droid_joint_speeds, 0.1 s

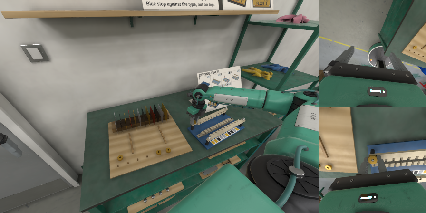R joints 73 84 -85 108 -95 79 24, 472 -508 86, -1 1 -100, 2 -100 -1, 26. L joints 99 55 -88 107 98 -98 53, 553 287 264, 0 0 -100, 0 -100 0, 110. Torso joints 623. Base. Head -32 38. Camera 128 -46 626, 67 -41 -62, -53 -85 0

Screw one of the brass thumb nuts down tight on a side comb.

[-0.09, -0.02, 0.10, 0.00, -0.02, 0.04, 2.09, 0.86, 0.00, 0.00, 0.00, 0.00, 0.00, 0.00, 0.00, 0.00, 0.000, 0.000, 0.000, 0.00, 0.00, 0.00]
